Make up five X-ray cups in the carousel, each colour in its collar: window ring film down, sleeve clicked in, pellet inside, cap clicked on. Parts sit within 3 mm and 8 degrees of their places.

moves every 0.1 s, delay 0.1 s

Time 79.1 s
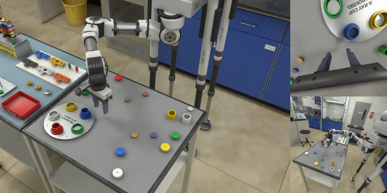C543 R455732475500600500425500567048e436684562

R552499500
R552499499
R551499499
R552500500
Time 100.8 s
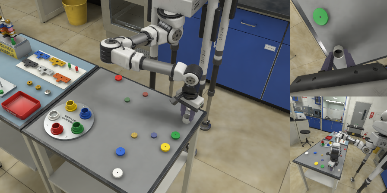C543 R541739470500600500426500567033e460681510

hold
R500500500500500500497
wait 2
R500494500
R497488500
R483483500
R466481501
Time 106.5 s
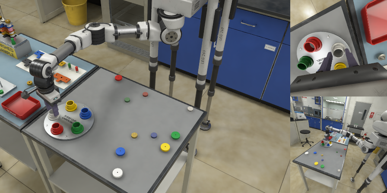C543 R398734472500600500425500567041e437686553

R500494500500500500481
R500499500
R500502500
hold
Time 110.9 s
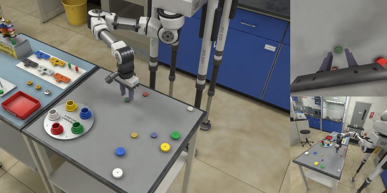C543 R475740501500600500425500567040e436686582

R500508500
R500505500500500500482
hold
R500502500
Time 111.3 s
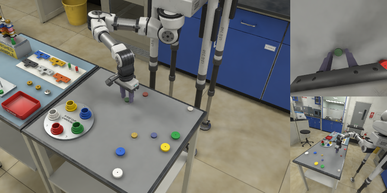C543 R475742501500600500426500567040e436687582

hold
hold
hold
hold
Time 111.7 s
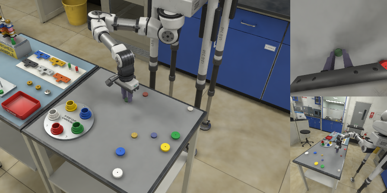C543 R475743501500600500426500567024e436687582

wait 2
R500494500
R498488498
R487484488
R476483478
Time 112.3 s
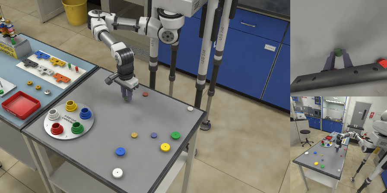C543 R473738499500600500426500567024e436685581

R467485469
R463489465
R462492464
R461493464
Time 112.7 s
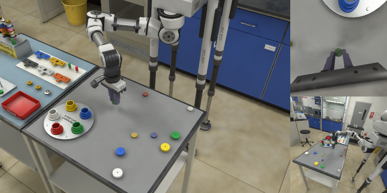C543 R459733485501600500426501567024e435683572

R461492464500500501500
R461492463
R460493463
R460493464
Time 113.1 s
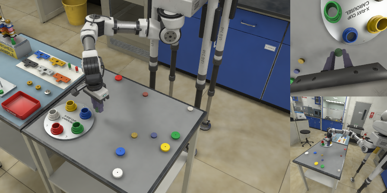C543 R443730469501600501425500567024e436681559

R462494465
R466496467
R473501475
R482504484
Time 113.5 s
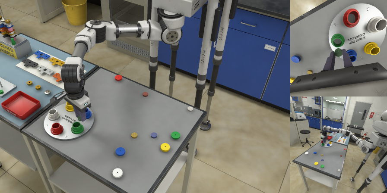C543 R429729456501600501425500567024e440681545

R491504492
R497502497499500501500
hold
hold
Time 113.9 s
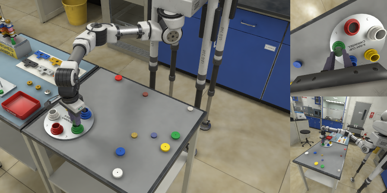C543 R426730454500600500425500567024e440681543

R500503500
R500507500
R500508500
R500506500
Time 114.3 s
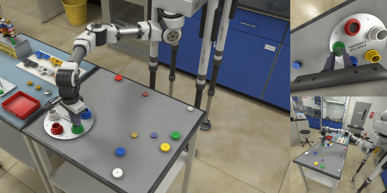C543 R427732454500600500425500567024e440682543

R500505501
R500504501
R500502500
hold
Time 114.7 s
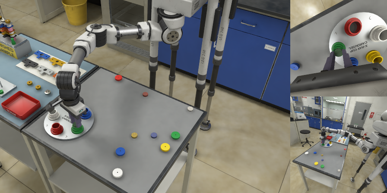C543 R427733454500600500425500567024e440683543

hold
R500500500500500500509
hold
hold
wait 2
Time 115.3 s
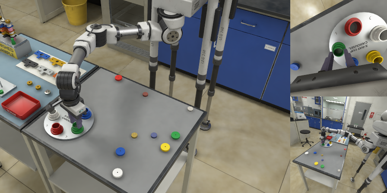C543 R427733454500600500425500567033e440683543

hold
R500499500
R500497500
R510494499500500500507
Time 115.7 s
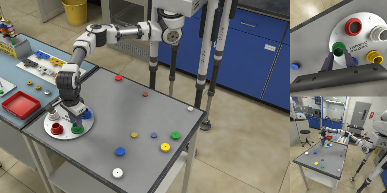C543 R427733454500600500425500567033e440683543

R527492497
R543494495
R552499494
R555503494
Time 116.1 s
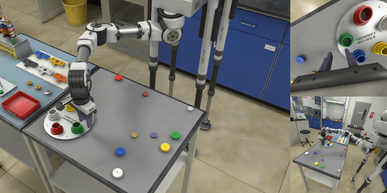C543 R442731452500600500425500567040e440681543

R556504494
R556504494
R555504493
R554505493
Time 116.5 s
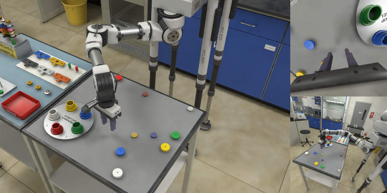C543 R466732450499600500425500567040e442681537

R552506494
R543508496e507507483
R530509497e505508488
R517507498
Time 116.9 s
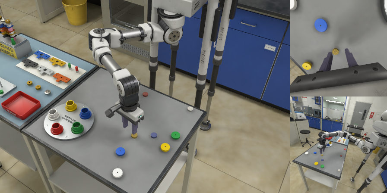C543 R484736448500600500425500567040e446683530

R507503499
hold
hold
R499506500
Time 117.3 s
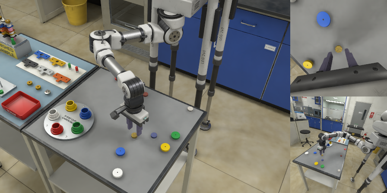C543 R486736448500600500425500567040e446683529

R499511500
R499513500
R500512500
R500508500
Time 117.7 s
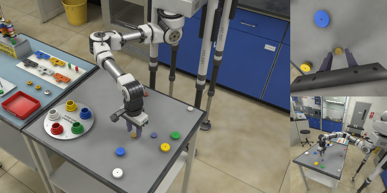C543 R486741448500600500425500567040e446685529

R500504500500500500482
R500502500
hold
R500501500
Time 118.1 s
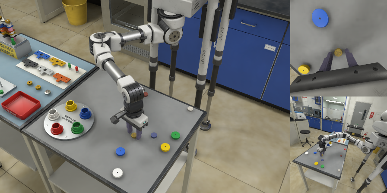C543 R486742448500600500425500567030e446686529

hold
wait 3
R500495500
R498488501
R486482508
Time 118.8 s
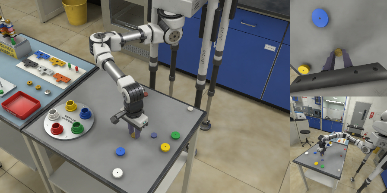C543 R486741448500600500425500567024e446685530

R471481516
R459484522
R454489524
R452492526
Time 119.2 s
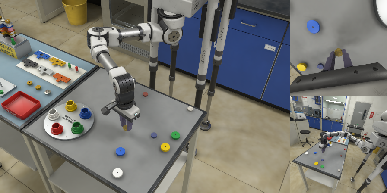C543 R473734455500600500425500567024e441682542

R451493526
R451493526
R452493526
R452493526
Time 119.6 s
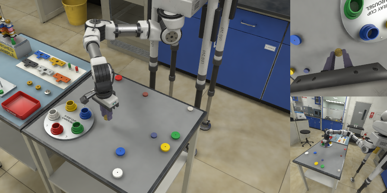C543 R452731466500600500425500567024e437682557

R451493526
R452493526
R452493526
R453495525
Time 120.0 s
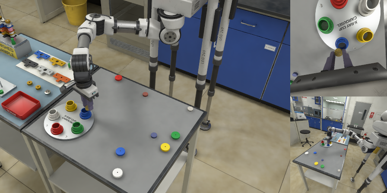C543 R431728477500600500425501567024e436681568

R457498523
R468504517
R480508511
R490506505
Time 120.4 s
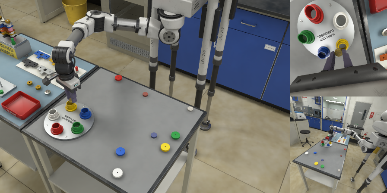C543 R415728485501600500425501567024e436682573

hold
hold
hold
hold
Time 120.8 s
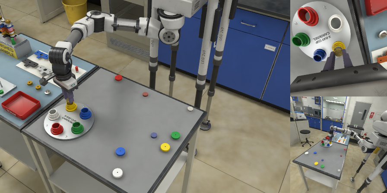C543 R414729486500600500425500567024e436682573

R500504500
R500508500
R500508500
R501506500
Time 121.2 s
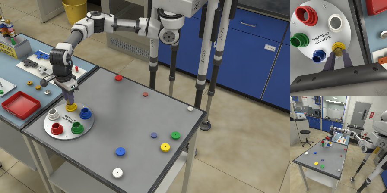C543 R414732486500600500425500567024e435683573

R501505500
R500504500
hold
R500501500
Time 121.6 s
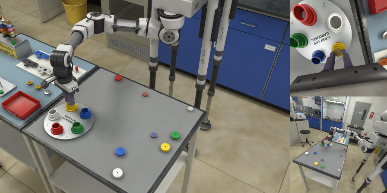C543 R414733486500600500425500567024e435684573

hold
hold
R500500500500500500509
hold
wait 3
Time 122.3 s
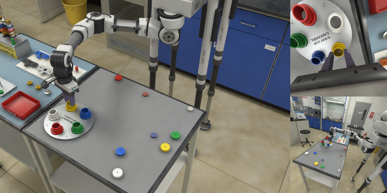C543 R414733486500600500425500567033e435684573

hold
hold
R500498500
R502496501500500500507
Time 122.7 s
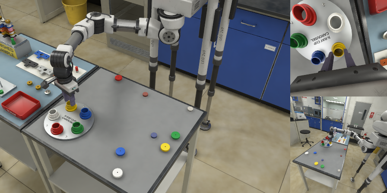C543 R414733486500600500425500567033e435684573

R516493505
R532491509501500500500
R543494512
R547499513501500499500e501503517
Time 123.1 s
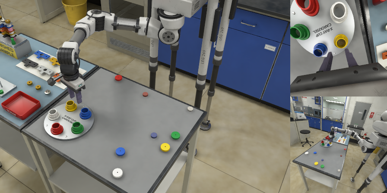C543 R425730489500600500425499567040e436682578

R548502514
R549503514
R549503514501500498500
R549503514
